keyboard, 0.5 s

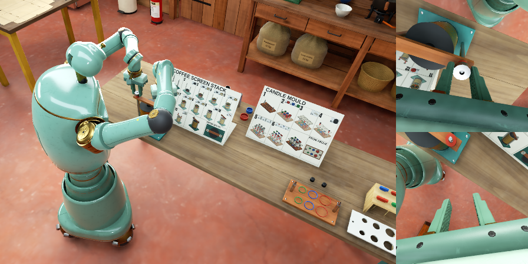R -91 1000 1068, 0 100 0, 96 0 28, 40. L -243 1068 1235, 1 100 0, -92 1 39, 29. Base. Camera 1290, 5 74 67, 100 -7 0

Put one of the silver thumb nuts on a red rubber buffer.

L> s1 e62 x10
